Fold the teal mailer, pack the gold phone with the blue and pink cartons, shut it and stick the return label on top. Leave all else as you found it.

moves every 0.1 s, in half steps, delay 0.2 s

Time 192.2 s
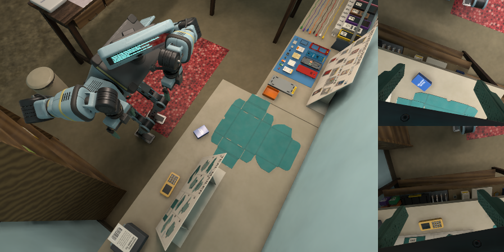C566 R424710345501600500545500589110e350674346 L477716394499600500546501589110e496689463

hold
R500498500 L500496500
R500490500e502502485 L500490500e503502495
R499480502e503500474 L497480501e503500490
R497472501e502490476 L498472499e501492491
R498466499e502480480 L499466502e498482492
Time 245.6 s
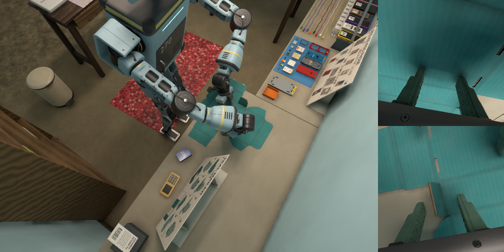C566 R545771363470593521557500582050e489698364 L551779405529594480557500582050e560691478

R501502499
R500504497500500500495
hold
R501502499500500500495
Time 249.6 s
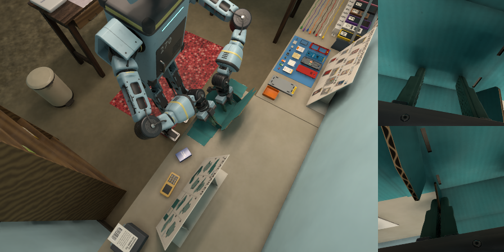C566 R530770373552577464558500582003e451705339 L551779404528594479558501581050e560691478

hold
hold
R496520504511498515500
R493526507516498523500 L503518506501498499500
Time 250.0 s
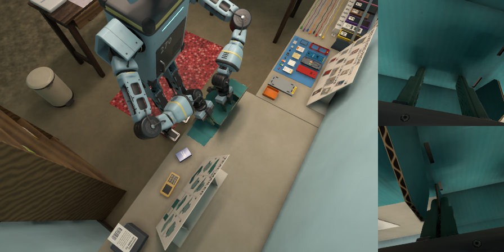C566 R529771374552577463558500582003e450706340 L551779404528594479558501581050e560692478

R495522507513498518500 L491476511496500493500
L476430524491504487500
L471400543483504475500e527444530
L471412567479502468500e524456535
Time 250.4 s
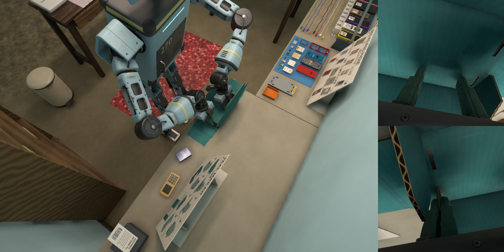C566 R528773374545584469557500582003e451706339 L548772407533591475559500580050e563688480

L489460589475500466500e520494549
L507506597475500466500e516528556
L508542566484500479500e504542534
L505562523e491544508
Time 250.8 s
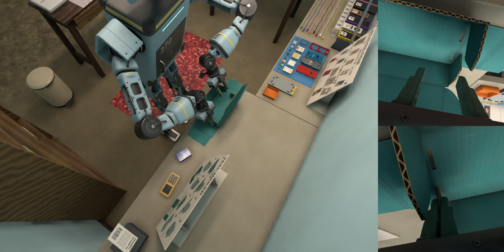C566 R528773374545584469557500582003e451705339 L545761424553575460560500580050e567685491

L512564495e487538495
R500510500 L519556485e487530495
L521542484500500500500e492526500
L518526487e494520505
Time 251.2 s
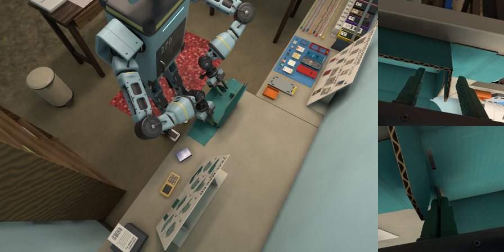C566 R528773374545584469557500582003e451705339 L548774425556572458560500580050e566693491

L516514488e498514510
L520504487e499510511
L520506487
L522508485
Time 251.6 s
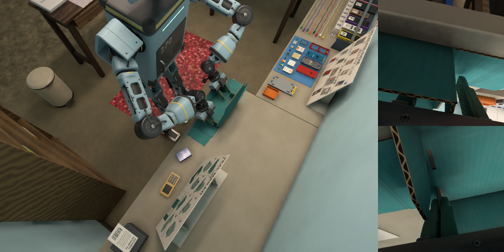C566 R528773374545584469557500582003e451705339 L551776423556572458560500580050e565696493

L522510485
L520512487
L519512488
L516514488
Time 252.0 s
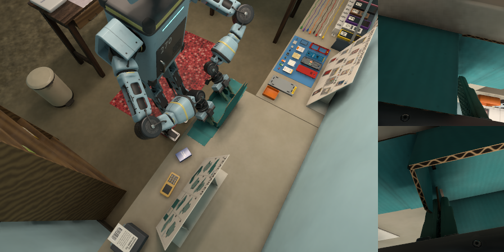C566 R528773374545584469557500582003e451705339 L556776420555572458560500580050e565695493

L512512492
hold
hold
L506508497499498496460
